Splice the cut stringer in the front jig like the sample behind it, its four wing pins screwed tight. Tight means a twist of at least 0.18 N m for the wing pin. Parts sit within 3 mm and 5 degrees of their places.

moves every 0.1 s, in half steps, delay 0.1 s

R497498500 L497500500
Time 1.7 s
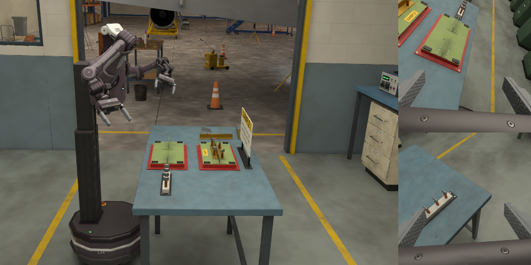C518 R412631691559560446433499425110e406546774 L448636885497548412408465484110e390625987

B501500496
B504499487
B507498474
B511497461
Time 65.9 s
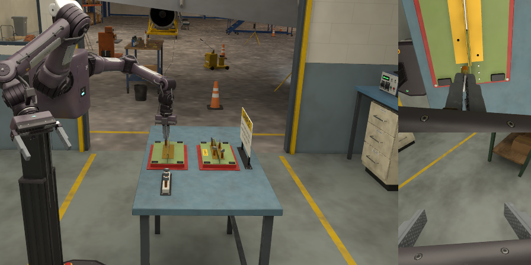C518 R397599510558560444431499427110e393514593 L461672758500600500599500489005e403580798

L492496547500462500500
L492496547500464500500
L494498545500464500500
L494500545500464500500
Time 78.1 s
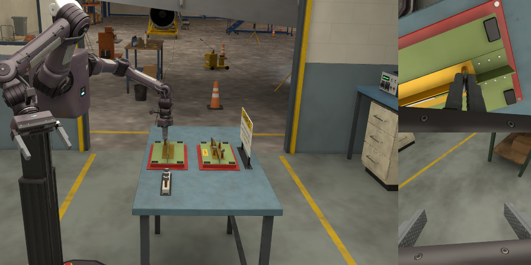C518 R397599510558560444431499427110e393513593 L456690804500600500548500588005e391585805

L497498498500604500500
L497498498500604500500
L497498498500604500500
L497498498500604500500e510490497
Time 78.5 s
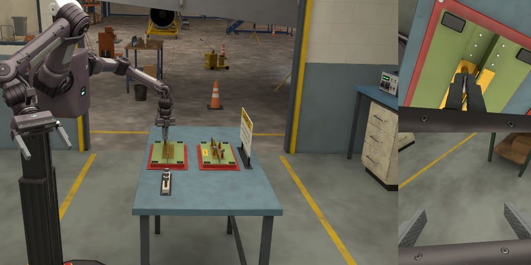C518 R397599510558560444431499427110e393513593 L456690804500600500596500527005e391583804

L497498498500606500500
L497498498500606500500
L497498498499604502500
L497498498499604502500
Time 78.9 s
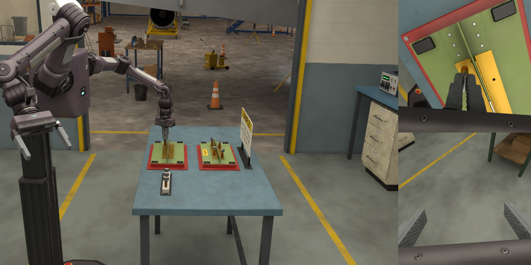C518 R397599510558560444431499427110e393513593 L456690804500600500586500449005e392581804

L497498498498604499500
L496498499498604499500e511490498
L496498499500606500500
L496498499500606500500
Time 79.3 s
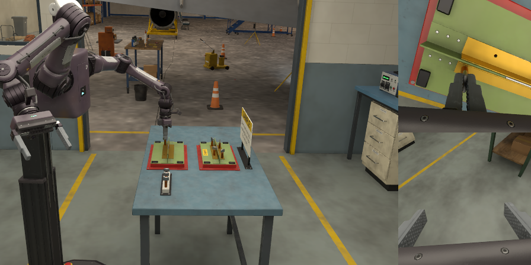C518 R397599510558560444431499427110e393514593 L456690804500600500513500401005e394579804

L496498499500604500500
L496498499500604500500
L496498499500604500500
L496498499500604500500e512486494
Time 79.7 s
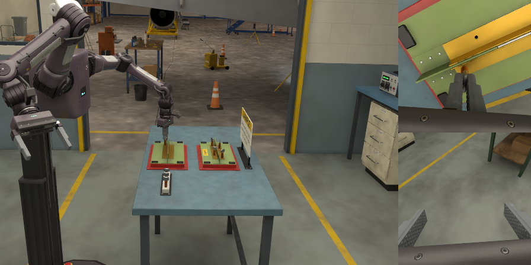C518 R397599510558560444431499427110e393514593 L456690804500600500445500416005e394578804

L496498499500604500500
L496498499500580500500
L496498499500538500500
hold
